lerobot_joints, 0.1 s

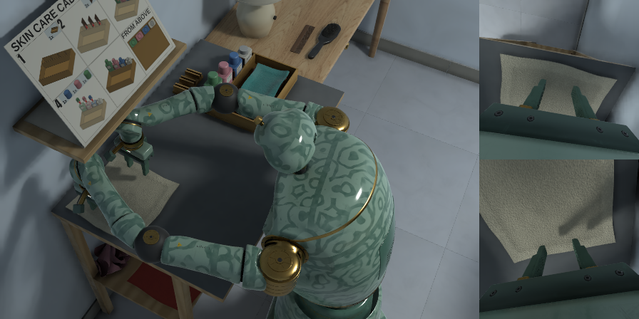R joints 119 0 -100 46 -111 106 -68, 681 -27 48, 1 1 -100, 98 -19 1, 50. L joints 113 14 -85 48 127 -117 -28, 710 153 48, 0 0 -100, 98 -19 0, 51. Torso joints 124. Base. Camera 27 867 1481, 20 -57 -79, -94 -34 1
{"right_j1.pos": 119.1, "right_j2.pos": 0.0, "right_j3.pos": -100.4, "right_j4.pos": 46.2, "right_j5.pos": -110.7, "right_j6.pos": 106.5, "right_j7.pos": -67.6, "right_grip.pos": 46, "left_j1.pos": 112.6, "left_j2.pos": 13.9, "left_j3.pos": -84.8, "left_j4.pos": 47.8, "left_j5.pos": 127.1, "left_j6.pos": -117.4, "left_j7.pos": -27.6, "left_grip.pos": 46, "t1.pos": 123.5, "forward.pos": 0.0, "left.pos": 0.0, "turn_left.pos": 0.0}

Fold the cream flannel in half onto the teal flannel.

{"right_j1.pos": 118.6, "right_j2.pos": -0.2, "right_j3.pos": -100.4, "right_j4.pos": 45.7, "right_j5.pos": -110.7, "right_j6.pos": 106.1, "right_j7.pos": -67.4, "right_grip.pos": 46, "left_j1.pos": 112.1, "left_j2.pos": 13.6, "left_j3.pos": -84.7, "left_j4.pos": 47.2, "left_j5.pos": 126.5, "left_j6.pos": -116.9, "left_j7.pos": -28.4, "left_grip.pos": 46, "t1.pos": 123.5, "forward.pos": 0.1, "left.pos": 0.1, "turn_left.pos": 0.0}
